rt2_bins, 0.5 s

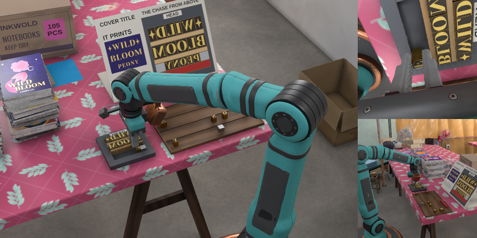R 465 241 64, 0 -1 -100, 100 1 0, 16. Camera -857 647 1378, 69 -29 -66, -40 -92 -1

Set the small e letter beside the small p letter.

0 128 129 127 128 128 128 226
